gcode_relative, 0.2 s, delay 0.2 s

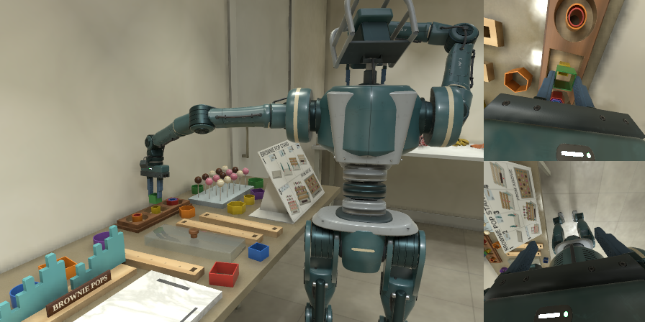R 289 2 501, 0 0 -100, 0 -100 0, 110. L 76 786 91, -10 2 -99, 23 97 -1, 35. Base. Camera -1171 66 527, 94 27 -21, 27 -96 -2

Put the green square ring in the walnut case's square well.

T2 G91 G1 X0.0 Y0.1 Z0.0 A-0.3 B0.1 C0.0 S31.3
